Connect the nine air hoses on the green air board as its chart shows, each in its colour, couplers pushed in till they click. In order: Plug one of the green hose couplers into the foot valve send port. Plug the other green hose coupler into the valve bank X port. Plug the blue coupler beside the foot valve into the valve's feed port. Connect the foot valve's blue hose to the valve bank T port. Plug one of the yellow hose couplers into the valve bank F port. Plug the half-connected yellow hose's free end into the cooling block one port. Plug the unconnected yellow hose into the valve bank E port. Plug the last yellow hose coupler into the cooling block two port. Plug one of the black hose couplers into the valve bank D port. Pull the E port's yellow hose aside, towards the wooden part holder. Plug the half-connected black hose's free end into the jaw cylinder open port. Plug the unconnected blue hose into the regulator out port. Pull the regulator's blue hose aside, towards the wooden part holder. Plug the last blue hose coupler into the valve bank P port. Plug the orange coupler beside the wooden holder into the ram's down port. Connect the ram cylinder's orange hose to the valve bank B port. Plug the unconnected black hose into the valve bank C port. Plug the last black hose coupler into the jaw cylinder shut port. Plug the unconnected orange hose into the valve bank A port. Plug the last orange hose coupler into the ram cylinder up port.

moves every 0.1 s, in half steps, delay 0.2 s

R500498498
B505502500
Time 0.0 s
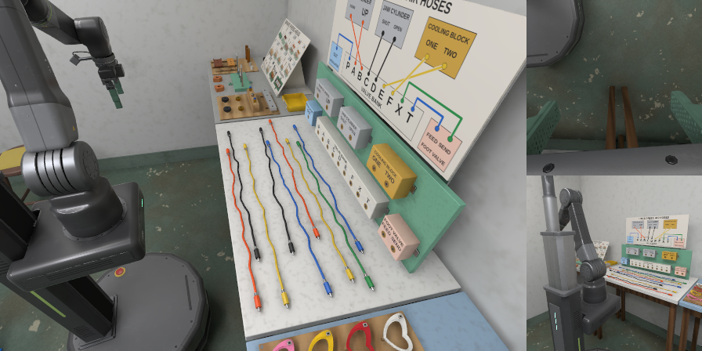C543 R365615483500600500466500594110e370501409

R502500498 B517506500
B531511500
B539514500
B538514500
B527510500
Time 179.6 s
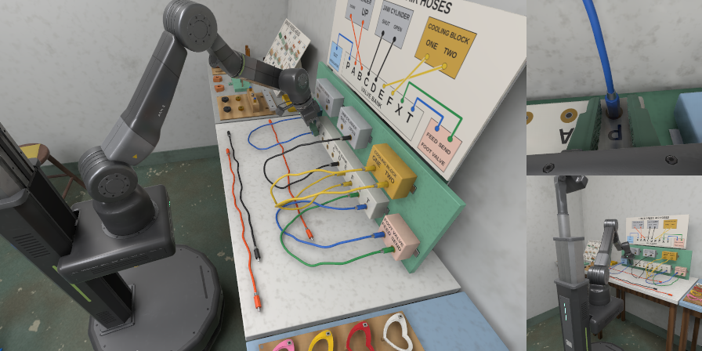C543 R548642472541591509479500598025e455540431

R471454503500482498500
R463464514500470498500
R464480522500464500500
R465494526500464500500
R467506529500464500500
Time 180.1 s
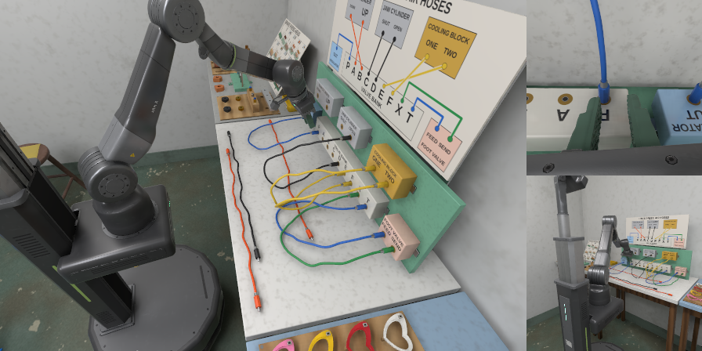C543 R541633474540590518460500591025e448533427

R466510531500462500500
R468510531500462500500
R469512529500464500500
R471512527500464500500
R471510525500462500500
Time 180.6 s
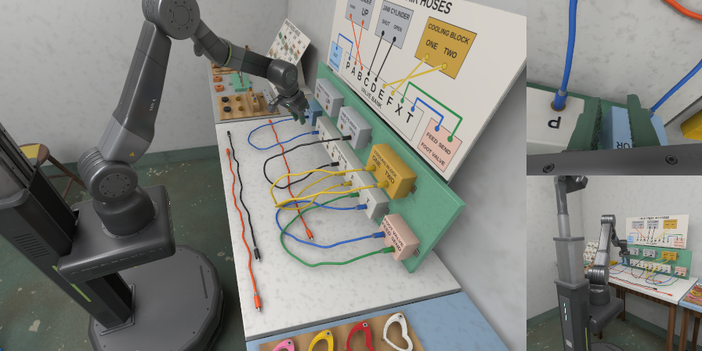C543 R533636483532590530431501572025e446532428

R471506525500462500500
R470506523500464500500
R468506523500464500500
R470502523502462500500
R470500523500462500500
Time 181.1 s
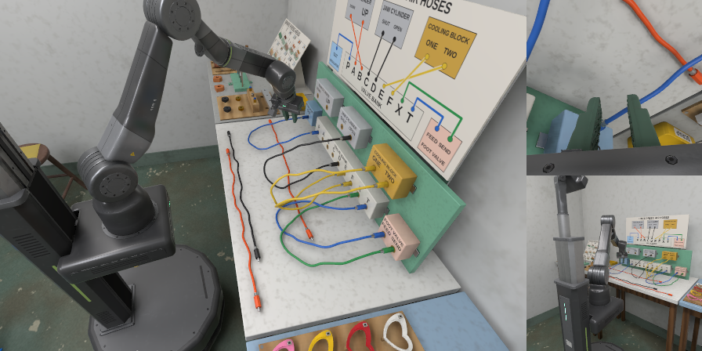C543 R525639490520590539410501544025e446533429

R468500523500464500500
R465500524500464500500
R465498526500464500500
R463498528500464500500
R460500530502464500500
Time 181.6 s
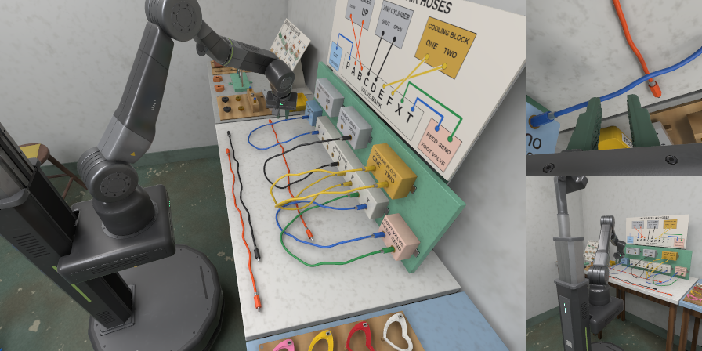C543 R516639497506590543401501511025e446534431

R464506530502466500500
R470514529500470500500
R479522527500476500500
R484524520500484500500
R492514509500492500500
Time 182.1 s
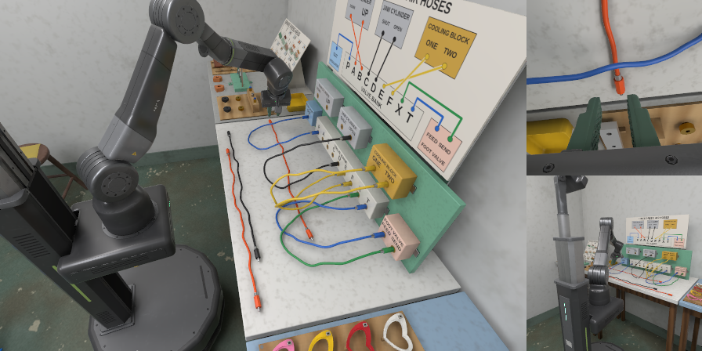C543 R508642505493590543402501482025e447538436

hold
hold
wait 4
R501498496
hold
hold
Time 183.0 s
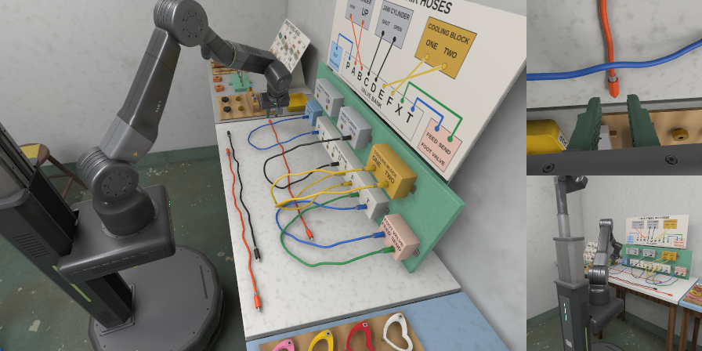C543 R507645507492590543402501478025e448539437

hold
R497514508
R495530515
R495536517500500502500
R496530513
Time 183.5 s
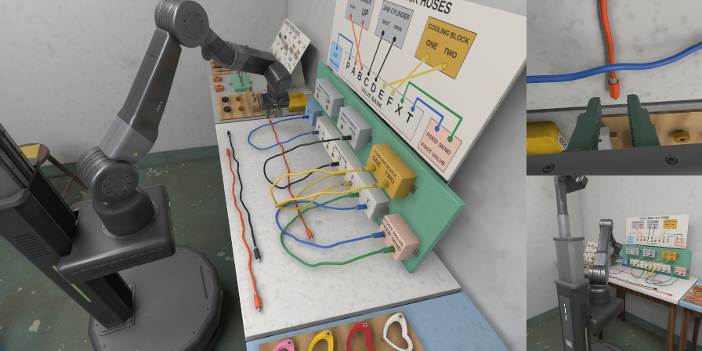C543 R507648508492590543402501478025e449541439

R496522510
R497516508
R497510506
R497508504
R498508502
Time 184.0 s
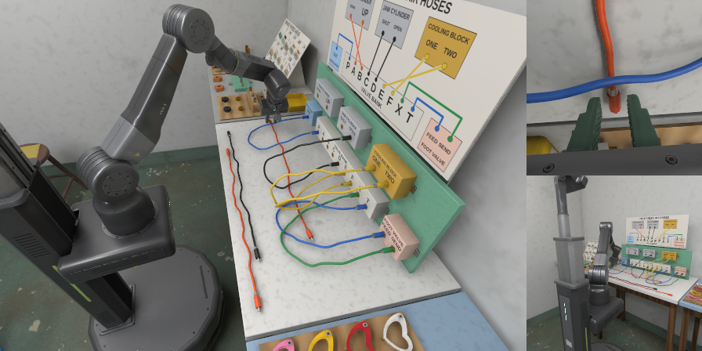C543 R506654511491590543402500478025e451545443

R498506500
hold
hold
R500498498500500500475
hold
hold
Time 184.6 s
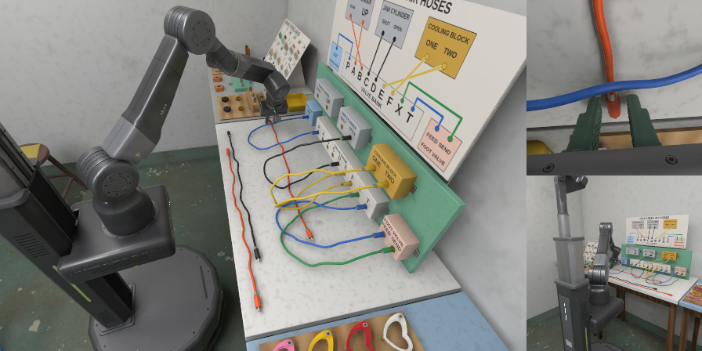C543 R506656512491590543402500478025e451546443

hold
hold
hold
hold
hold
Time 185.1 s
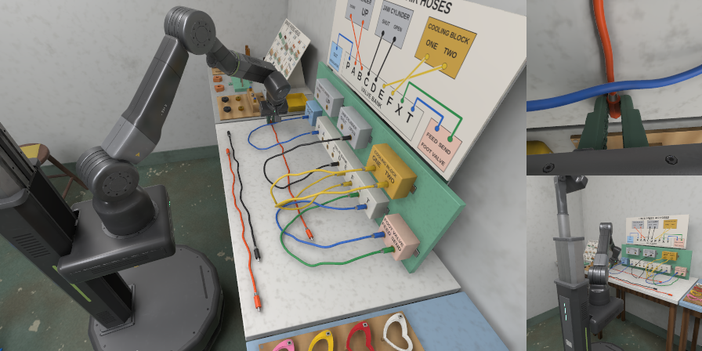C543 R506656512491590543402500478012e451546443

R498498498500500500510
hold
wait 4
R499496494
R500496486
R503496484
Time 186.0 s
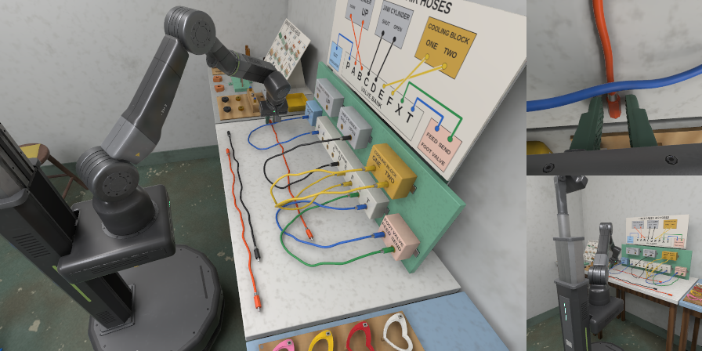C543 R506656512491590543402500478022e451546443

hold
hold
R498500498500500500478
hold
R498498498
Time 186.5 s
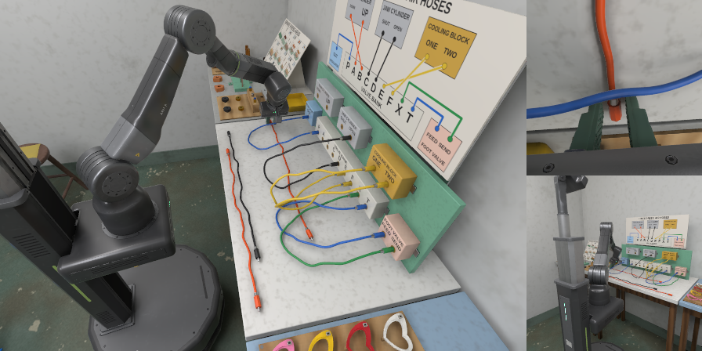C543 R506655510491590543402500478022e451545442

hold
hold
hold
hold
hold
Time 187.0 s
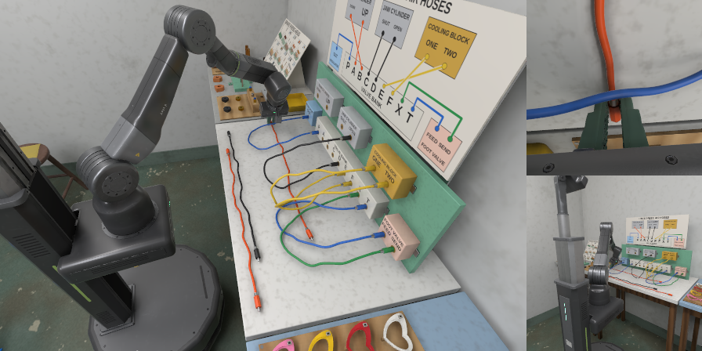C543 R506656510491590543402500478012e451545442

R487480506
R471460513502498500500
R449446526504498499500
R431440535506498501500
R419438543506500501500
R415440544506500501500
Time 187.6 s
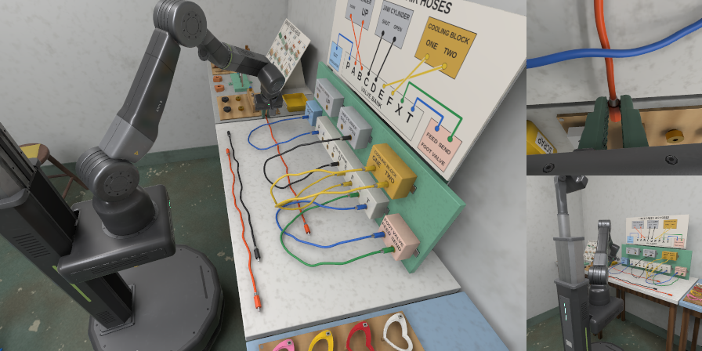C543 R496646516490589545403501477012e443538441

R415442546508500503500
R414442548510502504500
R414442548510502502500
R414442548508504501500
R416442548510506502500
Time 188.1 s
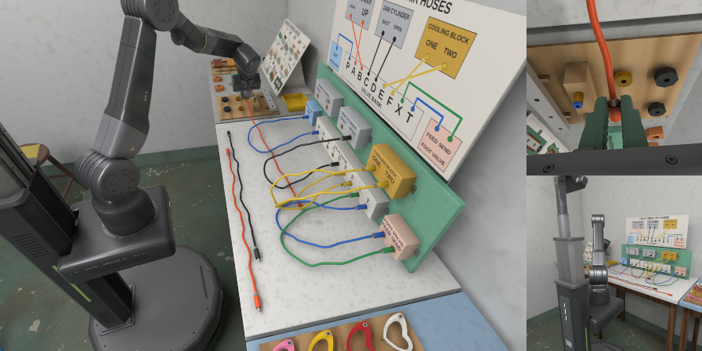C543 R473630529490585551402501479012e428530439

R416442550512508502500
R420438551514510502500
R424434550514514502500
R433430547516522503500
R444424543518528501500
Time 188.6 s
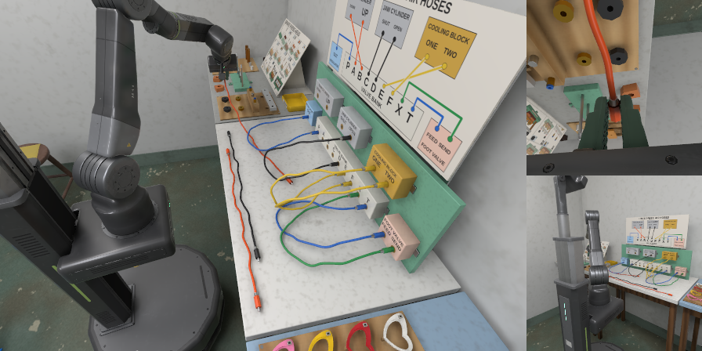C543 R452614543493580560401501488012e414524436

R466424531516532501500
R489426516514534498500
R514428502513536498500
R532432489511538498500
R549434478508538499500
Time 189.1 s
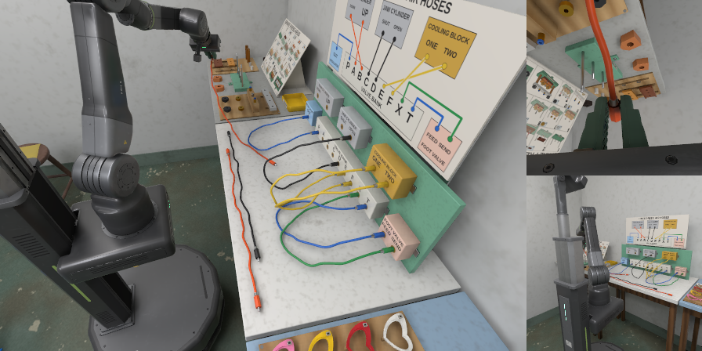C543 R445595550513571569402501518012e405519429

R558440470506538499500
R570442460504540499500
R580448451502540498500
R587452444500538500500
R590460439498538502500
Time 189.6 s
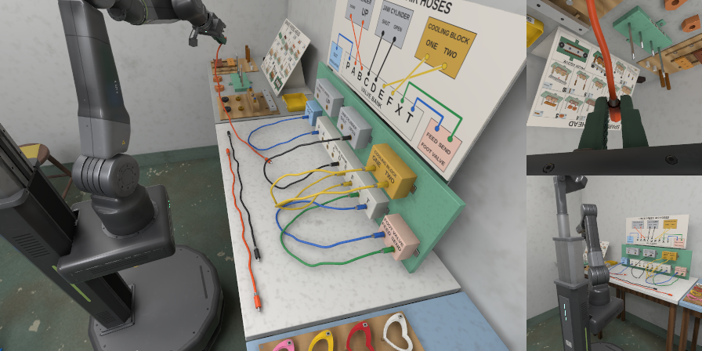C543 R462579541538567564414500551012e405516422

R593470433498536502500
R594478429498534502500
R592488427495532503500
R590496427495530505500
R588506424495528507500
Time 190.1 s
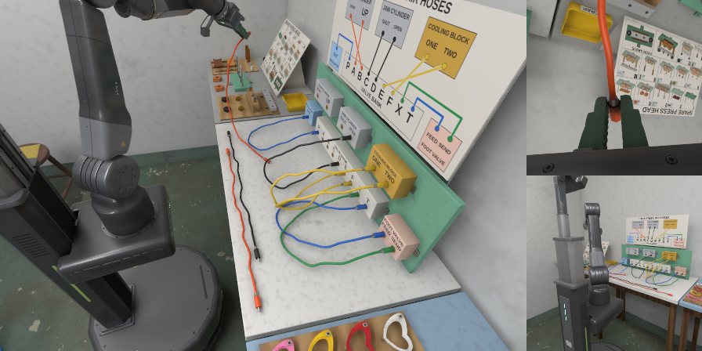C543 R487572524554570547435500576012e409515418

R587512424495526507500
R583520423495524507500
R581528423494524509500
R578534424494522511500
R574542426494522513500
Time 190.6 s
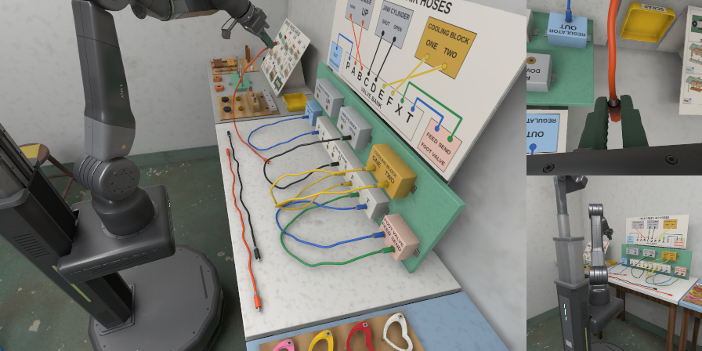C543 R510576504558576530455499589012e417516418

R567554429493520517500
R562566434493520519500
R552578444492518521500
R542588455492514523500
R538586470494510521500
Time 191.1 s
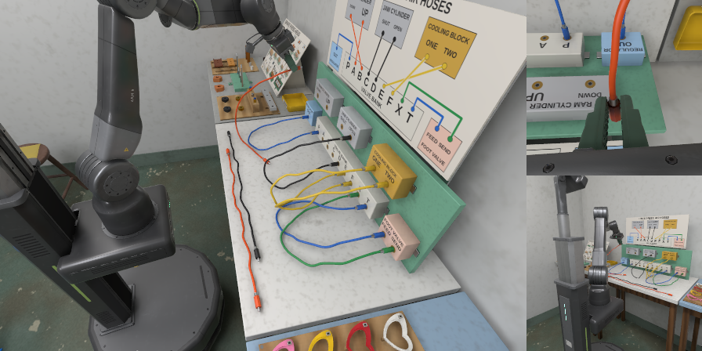C543 R528593486549586514472500596012e429521422

R533578484495508519500
R531556495496506513500
R530532501499502506500
R518512501
hold
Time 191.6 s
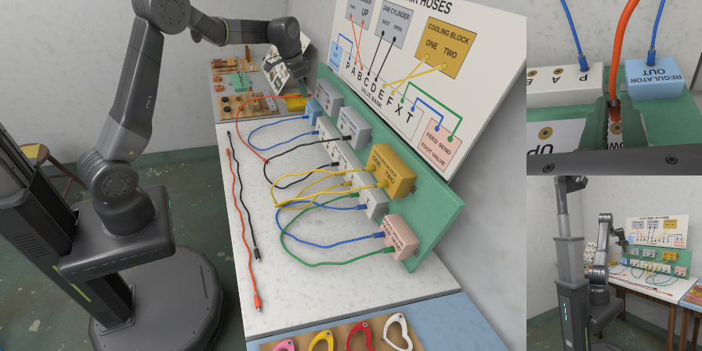C543 R538611483536593508479500598012e443531429

R498498498500500500500
hold
hold
hold
hold
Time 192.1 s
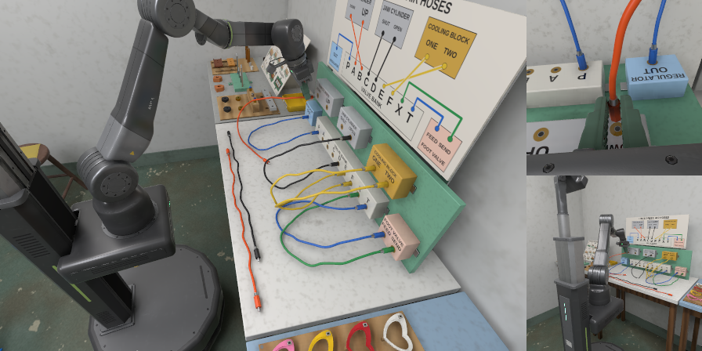C543 R539612483536593508479500598012e443531429

R498498500500500498500
R502496500501500492500
R506494501504500487500
R508496501504500489500
R510498500
R512498500
R510498500
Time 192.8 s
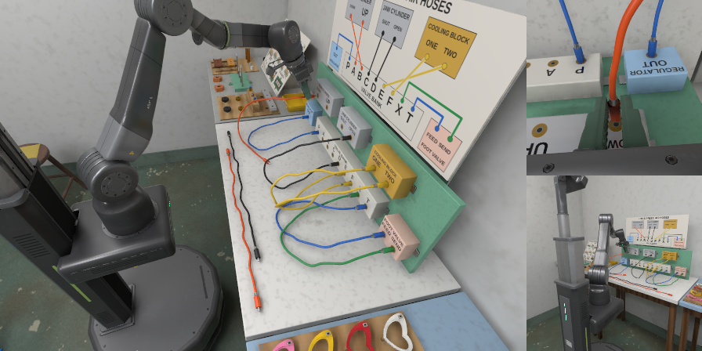C543 R540611483542590510479500598012e442531429

R510498502
R514498502500500498500
R500498498500500500500
hold
R496498497500500498500
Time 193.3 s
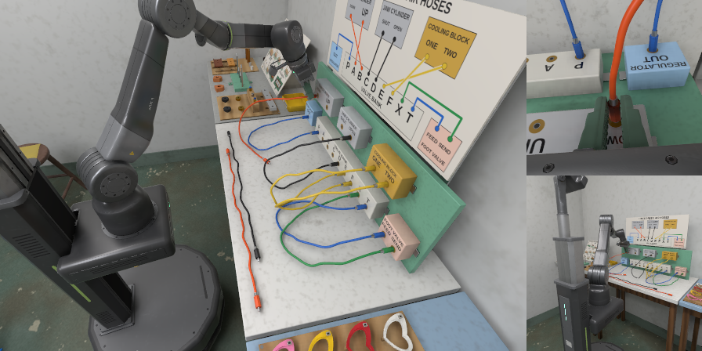C543 R542611484542590509479500598012e444532430

hold
hold
hold
hold
R502498498
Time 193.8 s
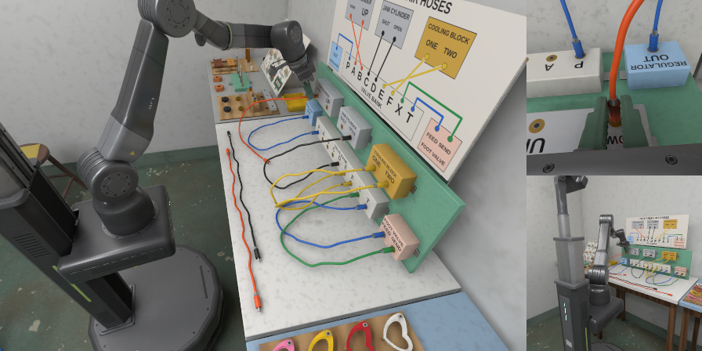C543 R542611484542590509479500598012e443531430

R506498499
R512498500502500498500
R516498501
R520498502
R522498504
R522498504
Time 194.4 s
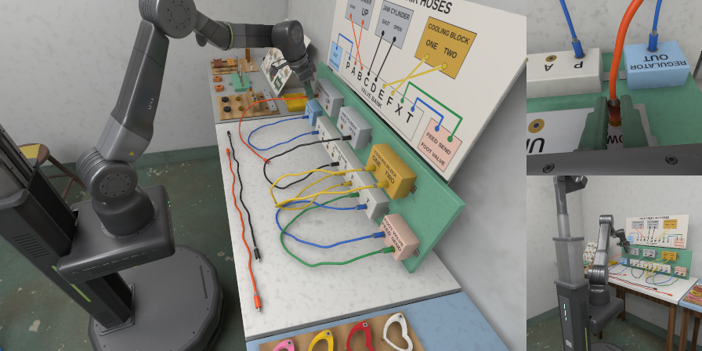C543 R542611484541591509479500598012e445533430

R500498498500500498500
hold
hold
hold
hold
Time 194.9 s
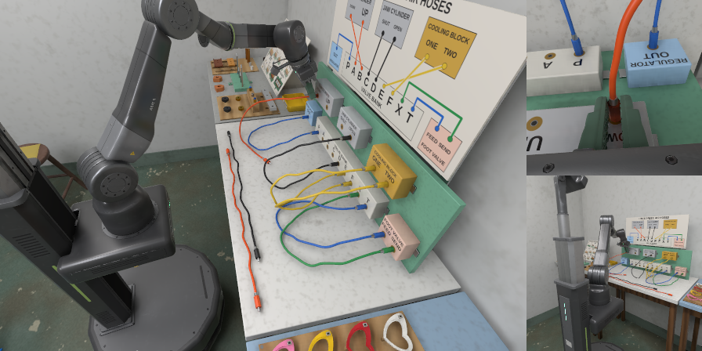C543 R544611484541591509479500598012e445533430

hold
R498498498500500500500
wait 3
R498498498500500500513
hold
hold
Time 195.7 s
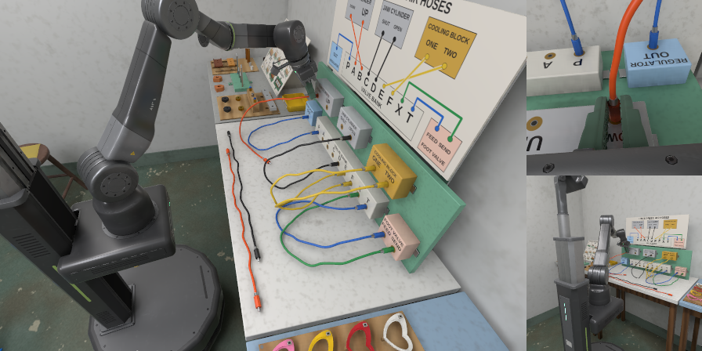C543 R544611484541591509479500598012e445533430

hold
R498496498
R492480497501502496500
R483462493501504496500
R461454481500514498500
R445464468502526500500
